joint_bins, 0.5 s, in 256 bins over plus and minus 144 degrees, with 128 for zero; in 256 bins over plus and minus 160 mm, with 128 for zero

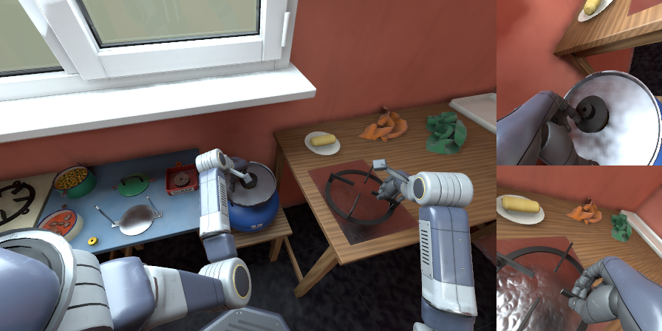R joints 49 32 -46 102 13 -86 30, 528 -301 113, 6 10 -99, 92 -40 2, 0, tips 18 40 124, 21 54 122, 8 55 119, -12 60 122, -23 45 102. L joints -42 35 63 82 -7 -68 -41, 570 155 2, 2 0 -100, -96 30 -1, 46, tips 15 2 124, 14 -75 126, 6 -43 74, -10 -41 66, -21 -39 59. Torso joints 519. Base. Head 13 49. Camera 107 16 638, 64 14 -75, 22 -98 0

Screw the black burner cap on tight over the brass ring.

128 128 128 129 128 128 128 0 128 128 128 128 128 128 128 128 128 128 128 128 128 128 128 129 131 126 124 126 131 130 156 128 128 128 129 124 128 128 128 128 128 128 128 128 128 128 128 128 128 128 128 128
